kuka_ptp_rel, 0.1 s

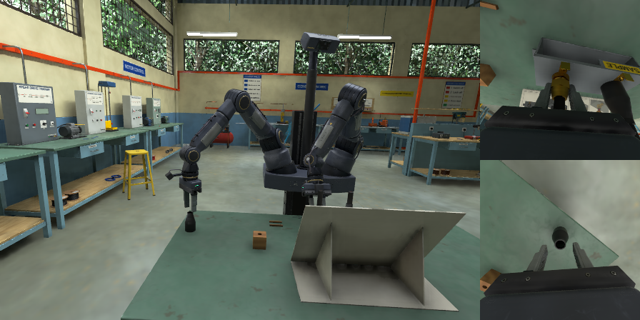R joints 23 46 -33 80 13 45 -5, 418 -551 106, 0 0 -100, -74 -67 0, 50. L joints -35 59 5 117 -101 40 -42, 414 -19 104, 49 5 -87, -12 99 0, 34. Torso joints 589. Base. Camera 1427 -295 515, -98 -5 -19, -6 100 3

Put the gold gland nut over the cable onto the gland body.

L: PTP_REL {A1 3.42, A2 -1.49, A3 -0.24, A4 1.71, A5 -10.75, A6 -4.54, A7 -3.34}
L: GRIP(0.0)
